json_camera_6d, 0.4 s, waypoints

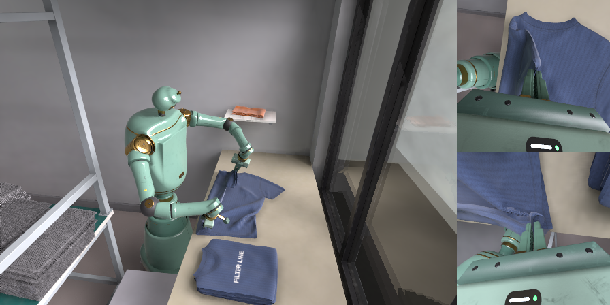R -114 379 1439, -21 59 78, -13 77 -62, 4. L 50 113 1820, -29 63 72, 93 36 6, 4. Base. Camera 1877, 1 -88 -47
{"right": {"position": [-0.114, 0.379, 1.439], "rotation": [0.970, 0.229, 0.084, -0.130, 0.774, -0.620], "gripper": 0.004}, "left": {"position": [0.050, 0.113, 1.820], "rotation": [0.227, -0.690, 0.688, 0.931, 0.362, 0.056], "gripper": 0.004}, "base": [0.000, 0.000, 0.000]}

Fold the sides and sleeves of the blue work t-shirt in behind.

{"right": {"position": [-0.120, 0.365, 1.437], "rotation": [0.979, 0.197, 0.040, -0.131, 0.778, -0.615], "gripper": 0.006}, "left": {"position": [0.020, 0.066, 1.802], "rotation": [0.229, -0.694, 0.683, 0.930, 0.364, 0.059], "gripper": 0.005}, "base": [0.000, 0.000, 0.000]}
